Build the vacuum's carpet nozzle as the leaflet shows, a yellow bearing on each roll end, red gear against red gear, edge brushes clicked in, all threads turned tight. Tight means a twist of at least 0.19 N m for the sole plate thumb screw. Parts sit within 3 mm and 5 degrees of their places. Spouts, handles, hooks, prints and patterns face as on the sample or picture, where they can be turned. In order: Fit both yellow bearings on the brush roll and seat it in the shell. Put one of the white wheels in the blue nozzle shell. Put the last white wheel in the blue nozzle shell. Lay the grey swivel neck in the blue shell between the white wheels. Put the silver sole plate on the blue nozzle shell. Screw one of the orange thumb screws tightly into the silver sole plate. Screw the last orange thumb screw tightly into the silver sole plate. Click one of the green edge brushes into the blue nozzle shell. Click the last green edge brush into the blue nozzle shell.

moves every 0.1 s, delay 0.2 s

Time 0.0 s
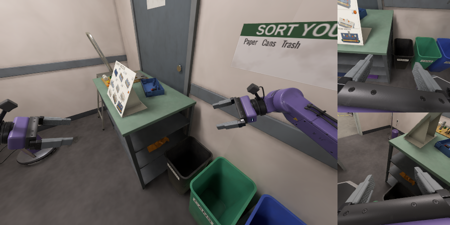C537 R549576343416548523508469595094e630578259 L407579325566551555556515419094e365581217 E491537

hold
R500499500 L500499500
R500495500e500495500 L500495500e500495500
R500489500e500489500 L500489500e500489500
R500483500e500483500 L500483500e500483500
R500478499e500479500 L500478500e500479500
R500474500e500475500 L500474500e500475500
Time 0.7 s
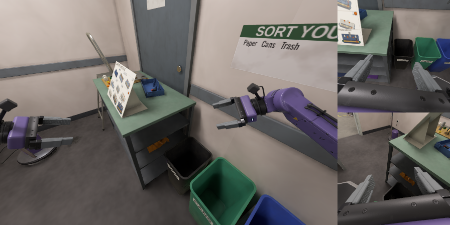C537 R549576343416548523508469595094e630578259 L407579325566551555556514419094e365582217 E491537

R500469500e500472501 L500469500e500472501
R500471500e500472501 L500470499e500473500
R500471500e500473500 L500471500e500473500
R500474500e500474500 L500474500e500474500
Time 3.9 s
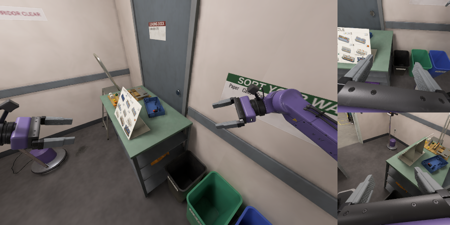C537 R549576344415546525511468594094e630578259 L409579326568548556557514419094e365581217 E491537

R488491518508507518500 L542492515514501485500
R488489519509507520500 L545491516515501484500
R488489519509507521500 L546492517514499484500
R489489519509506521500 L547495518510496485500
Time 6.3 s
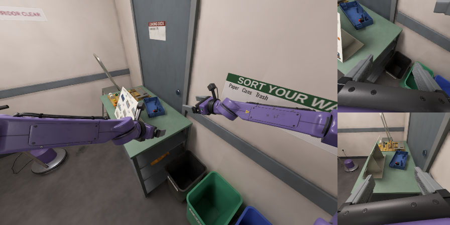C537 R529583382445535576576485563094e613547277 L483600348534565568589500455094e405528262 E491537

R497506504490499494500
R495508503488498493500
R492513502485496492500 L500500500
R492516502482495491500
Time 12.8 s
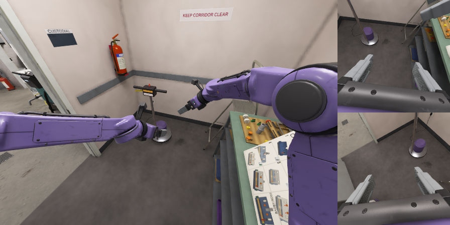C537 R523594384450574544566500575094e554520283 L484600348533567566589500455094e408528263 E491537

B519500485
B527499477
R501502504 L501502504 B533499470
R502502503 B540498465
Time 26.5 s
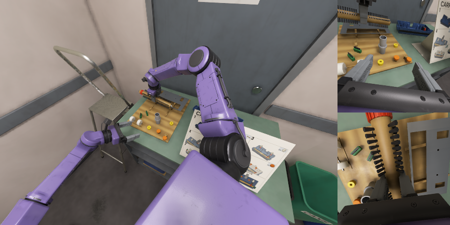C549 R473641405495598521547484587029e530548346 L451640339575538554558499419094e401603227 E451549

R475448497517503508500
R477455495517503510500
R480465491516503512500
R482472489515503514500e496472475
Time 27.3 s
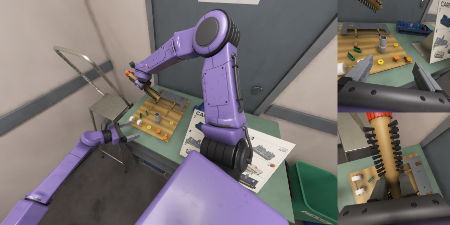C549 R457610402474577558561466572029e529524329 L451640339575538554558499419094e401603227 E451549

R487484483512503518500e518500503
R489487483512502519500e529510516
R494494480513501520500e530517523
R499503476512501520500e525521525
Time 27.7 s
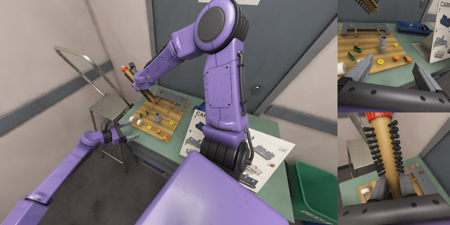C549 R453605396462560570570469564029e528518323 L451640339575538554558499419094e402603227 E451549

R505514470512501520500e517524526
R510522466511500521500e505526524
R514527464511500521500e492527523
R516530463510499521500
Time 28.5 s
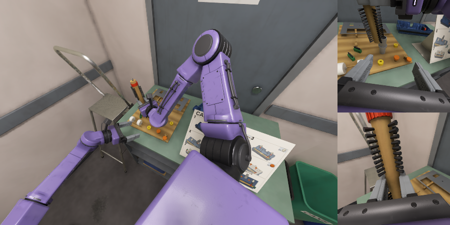C549 R458617374444515581581492558029e532535339 L451640339575538554559500419094e401603227 E451549

R506529486504499508500
R504525492502500505500
R502520496
R502513499
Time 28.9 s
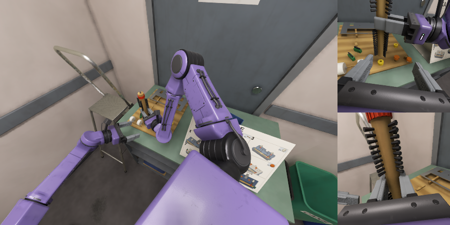C549 R462628366441501581581499559029e516548343 L451640339575538554559499419094e401603227 E451549

R500506500
hold
hold
hold
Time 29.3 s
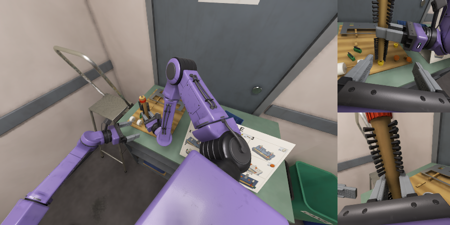C549 R462633365442500581581500558029e511554343 L451640339575538554559499419094e401603227 E451549

R500501500
R500503501e496502499
R500505501
R501507501
R501508501
R500509500
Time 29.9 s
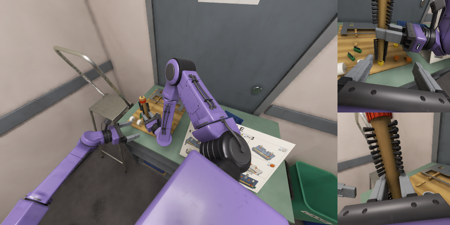C549 R462634366442500581581500558029e510554343 L451640339575538554559499419094e401603227 E451549

R500511500
R500512499
R500514500
R500516500
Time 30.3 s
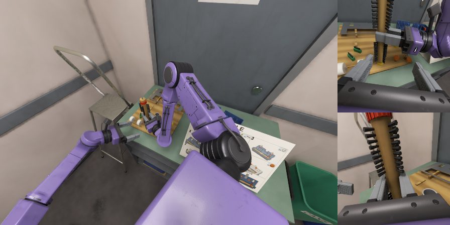C549 R462637366442500581581500558029e508557344 L451640339575538554559500419094e401603227 E451549

R500515501
R500515501
hold
hold
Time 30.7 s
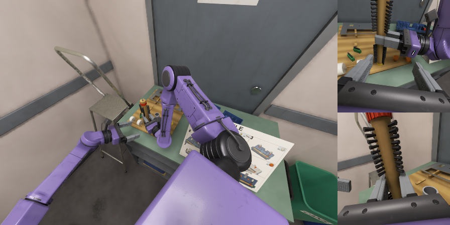C549 R462639367442498581581500558029e506561345 L451640339575538554559500419094e401603229 E451549

hold
hold
hold
R501508501
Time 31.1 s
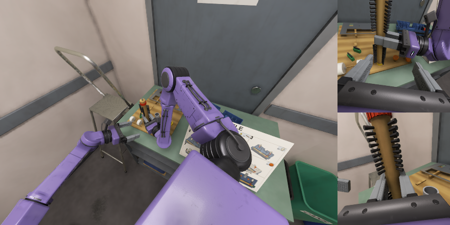C549 R461639367442497582582500558029e505561345 L451640339575538554559500419094e401603229 E451549

R501501501
R501490501
R501478500
R501472499
R501476498
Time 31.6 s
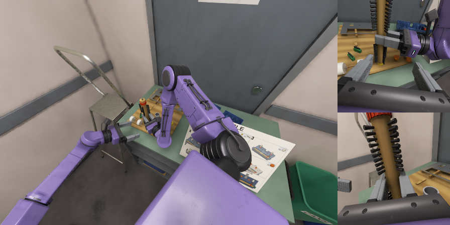C549 R462639366442500581581500558029e508559343 L451640339575538554559499419094e401603227 E451549

R500487498
R499495500
hold
hold
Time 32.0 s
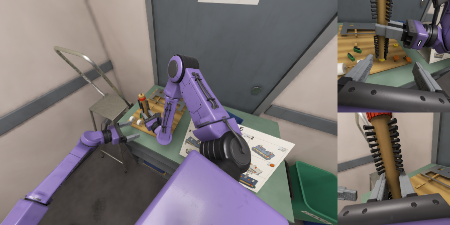C549 R462631366442501581581500558029e512551344 L451639339575538554559500419094e401603228 E451549

hold
R501499499
hold
hold
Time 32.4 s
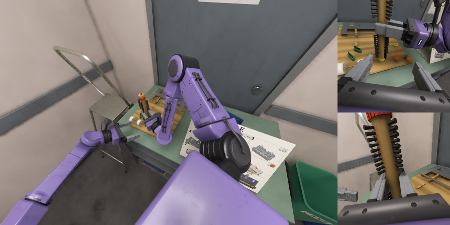C549 R462631366442501581581500558029e513551343 L451640339575538554559499419094e401603227 E451549

hold
R500496500
R501493500499500500500
R502491501497502498500
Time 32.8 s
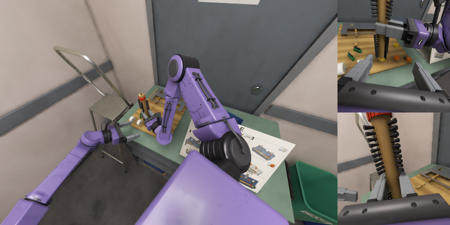C549 R462631366442501581581500558029e513551343 L451640339575538554559499419094e401603227 E451549

R505493501495504496500
R507496502492506494500e522485500
R509500502489508492500e525486500
R511504502486510491500
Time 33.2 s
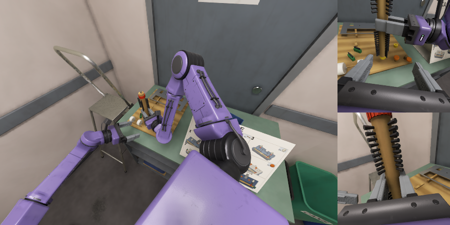C549 R463628366444504582583500556029e517548343 L451640339575538554559499419094e401603227 E451549

R513507502485512490500
R514509502486513489500
R514509502486514489500
R514509502487515489500
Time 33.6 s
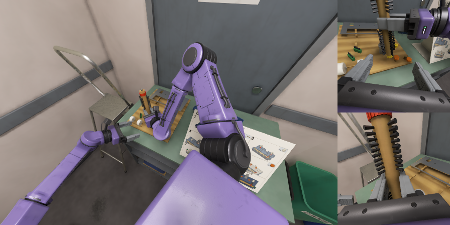C549 R467629367455523586589499547029e526544344 L451640339575538554558499419094e401603227 E451549

R514508503488515489500
R515508502490516489500
R515508502490516489500
R515508501491517489500
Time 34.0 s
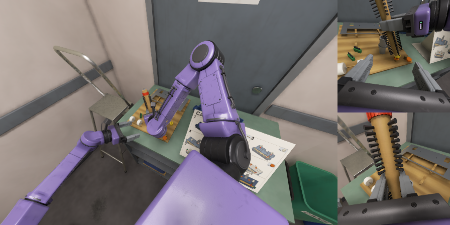C549 R472633368475543587595492531029e532543344 L451640339575538554559499419094e401603227 E451549

R515507501492517488500
R515506501493517488500
R515506501494517488500
R515506500495517488500
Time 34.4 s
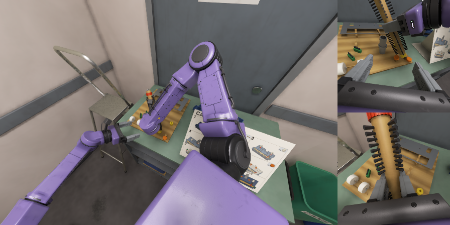C549 R477636369500554584597481512029e530544344 L451640339575538554559499419094e401603227 E451549

R515505500496517487500
R515504500497517487500
R515504500497517487500
R514504499496516489500
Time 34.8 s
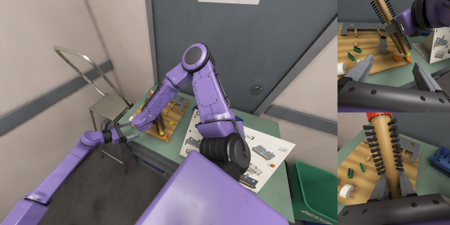C549 R483638369526558577594467494029e524545344 L451640339575538554559500419094e401603227 E451549

R513504498493515492500
R511503497490513496500
R510503496487512500500
R509503495484511503500
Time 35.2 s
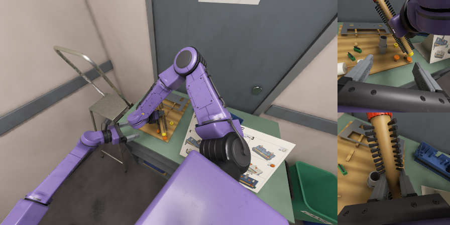C549 R488640369549557566585453478029e518548343 L451640339575538554559499419094e401603227 E451549

R508503494482511504500
R507503494481511504500
R506503493481511504500
R506503493481511504500
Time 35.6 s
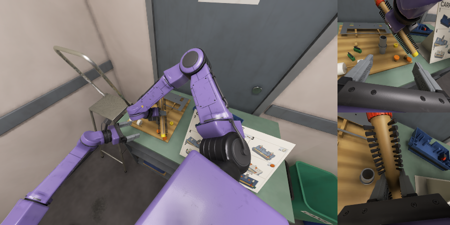C549 R491641368556568547582449475029e525549346 L451640339575538554559499419094e401603227 E451549

R507502493481512503500
R507501493481512503500
R507500493481512502500
R506500492481511501500
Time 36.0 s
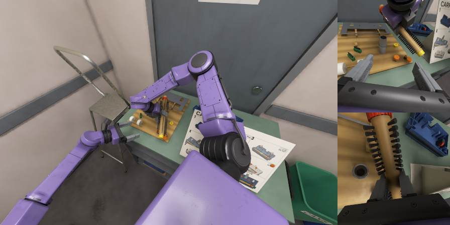C549 R494642365557579521581447476029e532552348 L451640339575538554559499419094e401603227 E451549

R506500492481512501500
R506500492481512500500
R506500493481512500500
R506499493481511499500
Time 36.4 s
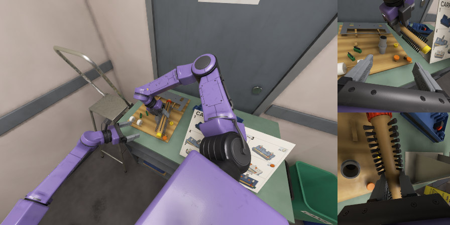C549 R496642362557582492579443477029e535556349 L451640339575538554559499419094e401603227 E451549

R506498494481511498500
R506498493481511498500
R506498493481511497500
R506497494481511498500
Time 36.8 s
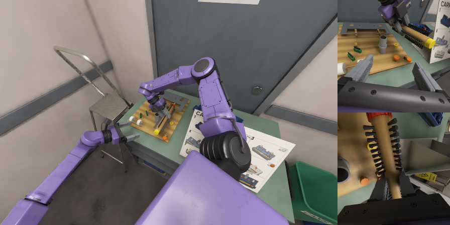C549 R498642360554576465575437480029e535559350 L451640339575538554559500419094e401603227 E451549

R505497495482511498500
R504497497485511501500
R503497498488511504500
R503496500492511509500
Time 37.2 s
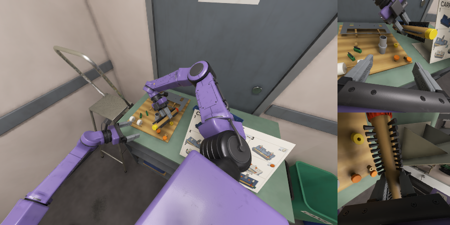C549 R500641358549564441571431486029e533563350 L451640339575538554559499419094e401603227 E451549

R502496502494512513500
R501495504496513516500
R500495505497514517500
R500495505498514517500
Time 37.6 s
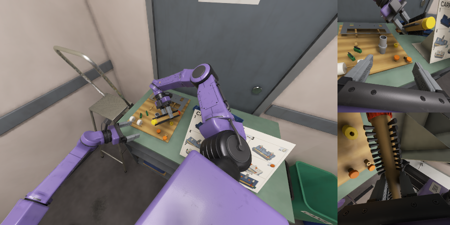C549 R501640358535559427575436484029e538565351 L451640339575538554559499419094e401603227 E451549

R500495505497514517500
R500494506496514517500
R499493506496513518500
R500493506495513517500
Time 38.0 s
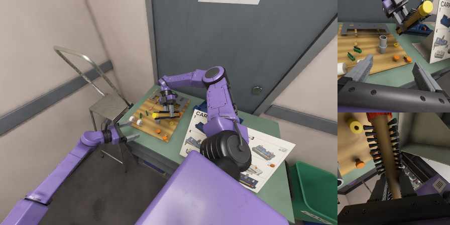C549 R501639360509561422583453472029e550568350 L451640339575538554559499419094e401603227 E451549

R499493505495513517500
R500493506494514517500
R500492506493514517500
R501491507492513517500
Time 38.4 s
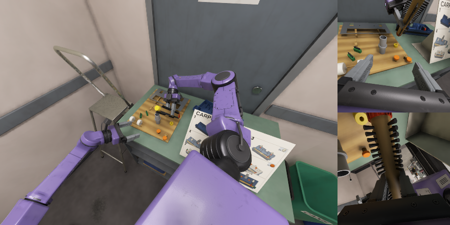C549 R501637362483556419586469460029e559571348 L451640339575538554559499419094e401603227 E451549

R501491507492512517500
R500491507492512517500
R501491507491512517500
R501491507491512517500
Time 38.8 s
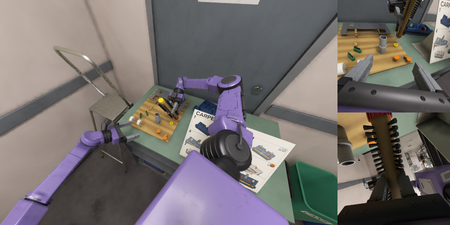C549 R501634365459542419584483448029e565574345 L451640339575538554559499419094e401603227 E451549

R502491507490511516500
R502494507490510515500
R502497506491509514500
R501502505493507511500
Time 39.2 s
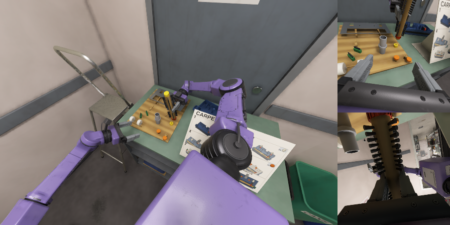C549 R502631367440522423578494437029e568577344 L451640339575538554559499419094e401603227 E451549

R501505503495505508500
R501507501497503505500
R501507500
R500505500
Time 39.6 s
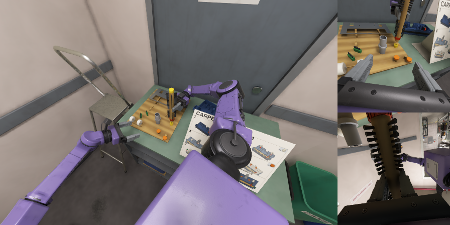C549 R502631369431505428572499431029e566580345 L451640339575538554559499419094e401603227 E451549

hold
hold
hold
R500501499
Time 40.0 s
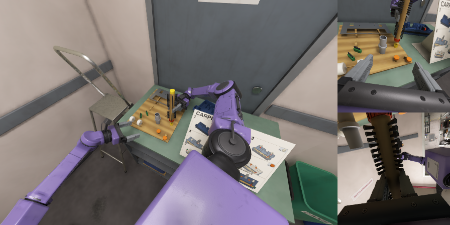C549 R502633369430503429571500430029e564581346 L451640339575538554559499419094e401603227 E451549

R501503499
R501506499
R501508499
R500510499
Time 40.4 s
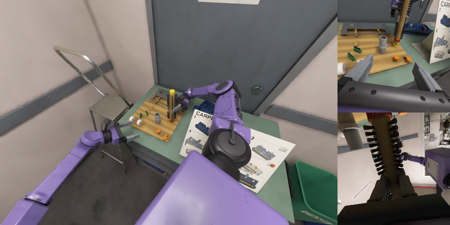C549 R503634369430503429571500430029e564581346 L451640339575538554559499419094e401603227 E451549

R500512499
R500514499
R500515499500500500500
R500514500
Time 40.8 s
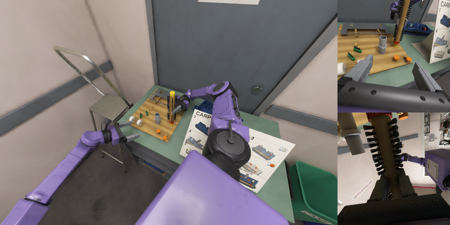C549 R503637370430503429571500430029e562582347 L451640339575538554559500419094e401603227 E451549

R500513500
R501514500
hold
R501514501
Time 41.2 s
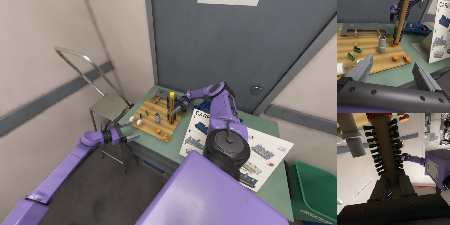C549 R502638371429501429571500429029e559584349 L451640339575538554559500419094e401603229 E451549

hold
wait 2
R502508501
R502502501
R502490501
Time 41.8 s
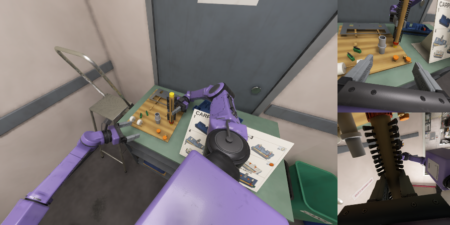C549 R502638371429500429571500429029e558585349 L451639339575538554559500419094e401603229 E451549

R502479502
R501473501
R501477498
R500487498
